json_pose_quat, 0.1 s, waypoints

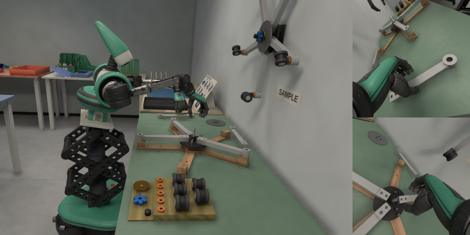R 478 -399 207, 1 0 -100, 99 10 1, 44, tips 15 17 124, 21 76 126, 4 76 125, -13 77 122, -27 79 109. L 568 149 64, 0 0 -100, 13 99 0, 44, tips 15 -17 125, 21 -77 126, 4 -76 125, -13 -77 122, -28 -79 109. Base. Camera -56 -1528 590, 33 89 -31, 94 -33 6
{"right": {"position": [0.478, -0.399, 0.207], "rotation": [0.003, 0.670, 0.742, 0.002], "gripper": 0.044, "thumb": [0.015, 0.017, 0.124], "index": [0.021, 0.076, 0.126], "middle": [0.004, 0.076, 0.125], "ring": [-0.013, 0.077, 0.122], "little": [-0.027, 0.079, 0.109]}, "left": {"position": [0.568, 0.149, 0.064], "rotation": [0.000, -0.066, -0.998, 0.000], "gripper": 0.044, "thumb": [0.015, -0.017, 0.125], "index": [0.021, -0.077, 0.126], "middle": [0.004, -0.076, 0.125], "ring": [-0.013, -0.077, 0.122], "little": [-0.028, -0.079, 0.109]}, "base": [0.000, 0.000, 0.000]}

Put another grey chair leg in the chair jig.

{"right": {"position": [0.478, -0.400, 0.206], "middle": [0.004, 0.075, 0.126]}, "left": {"position": [0.568, 0.149, 0.061], "gripper": 0.045, "little": [-0.028, -0.078, 0.109]}, "base": [0.000, -0.001, 0.000]}
